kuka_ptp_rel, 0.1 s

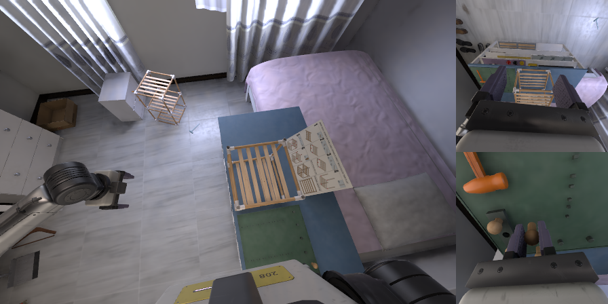R joints -50 23 -19 72 -2 -18 -58, -151 -334 60, 0 0 -100, 100 -1 0, 23. L joints 38 74 -49 136 75 -90 139, 337 322 544, 0 -5 -100, 99 -14 1, 84. Torso joints 721. Base. Camera 215 -10 1064, 36 -6 -93, -17 -98 0

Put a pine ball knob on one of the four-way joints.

R: PTP_REL {A1 -1.63, A2 3.27, A3 -0.15, A4 4.35, A5 0.83, A6 -1.80, A7 -0.12}
R: GRIP(0.0)
L: PTP_REL {A1 -0.08, A2 0.12, A3 -0.01, A4 0.09, A5 0.01, A6 0.07, A7 0.01}
